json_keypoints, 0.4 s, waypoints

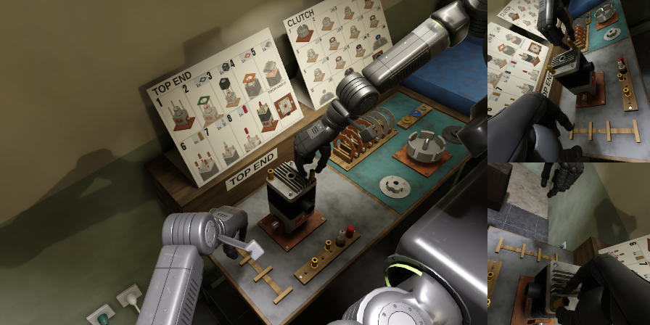R 388 -32 1084, 0 0 -100, 43 90 0, 10, tips 15 29 124, 16 65 126, 6 43 73, -10 41 66, -22 40 58. L 338 239 1092, 0 0 -100, -50 87 0, 13, tips 15 -27 124, 15 -67 126, 7 -43 74, -10 -40 66, -21 -39 60. Base. Camera -42 435 1787, 58 -37 -72, -62 -78 -10
{"right": {"points": [388.6, -31.6, 1204.4, 381.9, -45.4, 1084.5, 394.5, -18.7, 1084.3], "thumb": [15.1, 29.4, 124.3], "index": [15.5, 64.7, 125.8], "middle": [6.3, 43.3, 72.7], "ring": [-9.9, 40.7, 65.8], "little": [-21.6, 39.6, 58.4]}, "left": {"points": [338.6, 239.2, 1211.6, 330.0, 252.8, 1091.5, 346.3, 224.6, 1091.6], "thumb": [15.1, -27.4, 124.5], "index": [15.1, -66.6, 125.6], "middle": [6.7, -43.4, 74.4], "ring": [-10.0, -40.1, 66.1], "little": [-20.9, -39.1, 59.8]}, "base": [0.0, 0.0, 0.000]}

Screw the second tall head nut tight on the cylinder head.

{"right": {"points": [389.5, -33.0, 1203.5, 391.8, -48.6, 1083.6, 386.6, -19.3, 1083.4], "thumb": [14.9, 29.2, 124.3], "index": [15.4, 64.5, 125.8], "middle": [6.2, 43.3, 74.0], "ring": [-9.9, 40.7, 65.9], "little": [-21.7, 39.7, 59.0]}, "left": {"points": [339.0, 237.4, 1211.5, 330.5, 251.2, 1091.5, 346.7, 223.0, 1091.5], "thumb": [14.9, -27.6, 124.5], "index": [15.0, -66.3, 125.6], "middle": [6.6, -43.5, 74.6], "ring": [-10.1, -40.0, 65.7], "little": [-20.6, -39.1, 60.0]}, "base": [0.1, 0.0, 0.000]}
